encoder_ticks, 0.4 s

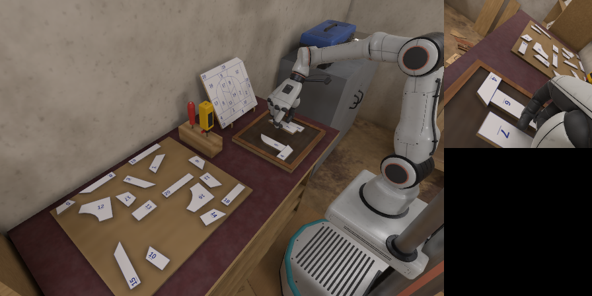R joints 10 13 104 10 92 -143, 523 43 64, -1 0 -100, -5 100 0, 19, tips 25 38 155, 25 92 157, 9 64 89, -15 61 80, -31 59 72. Torso joints 408. Base. Camera 46 849 744, 54 -50 -67, -67 -74 1
2166,2195,3229,2159,3093,416,19,25,38,155,25,92,157,9,64,89,-15,61,80,-31,59,72,408,0,0,2048

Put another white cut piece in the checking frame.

2196,2243,3203,2112,3127,338,5,26,50,150,27,81,153,9,64,89,-15,61,79,-31,59,72,408,0,0,2048
